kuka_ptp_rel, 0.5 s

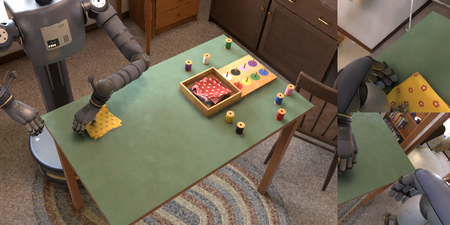R joints 45 74 -29 123 84 -69 8, 472 -275 172, 7 5 -100, 81 57 9, 29, tips 15 25 124, 21 69 125, 4 69 125, -13 70 121, -27 72 110. L joints 52 15 -59 97 70 -76 -26, 454 -68 16, 0 0 -100, 3 100 0, 45, tips 15 -17 124, 21 -77 125, 4 -77 125, -12 -77 122, -27 -79 109. Torso joints 643. Base. Camera 1472 -431 1310, -51 41 -75, 59 81 4

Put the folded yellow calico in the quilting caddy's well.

R: PTP_REL {A1 0.05, A2 -0.02, A3 0.01, A4 -0.02, A5 0.03, A6 -0.06, A7 0.00}
R: GRIP(29.3)
L: PTP_REL {A1 -0.12, A2 0.42, A3 0.13, A4 0.23, A5 0.18, A6 -0.03, A7 -0.20}
L: GRIP(31.5)
L: SET_thumb({thumb_x -0.2, thumb_y -3.2, thumb_z -0.4})
L: SET_index({index_x 0.0, index_y 3.6, index_z 0.0})
L: SET_middle({middle_x 0.0, middle_y 3.4, middle_z -0.1})
L: SET_ring({ring_x 0.0, ring_y 6.3, ring_z 0.0})
L: SET_little({little_x -0.1, little_y 4.8, little_z 0.0})
